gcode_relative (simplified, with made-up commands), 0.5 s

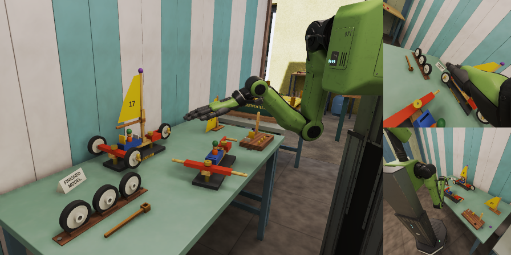R 437 -185 203, 26 -5 -97, 97 -4 26, 29, tips 55 104 75, 27 143 97, 4 153 102, -17 145 97. Base. Camera 617 676 493, -11 -95 -31, -99 11 3

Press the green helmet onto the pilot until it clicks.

G91 G1 X16.4 Y-17.7 Z-48.3 A0.8 B-8.2 C0.4 S29.5
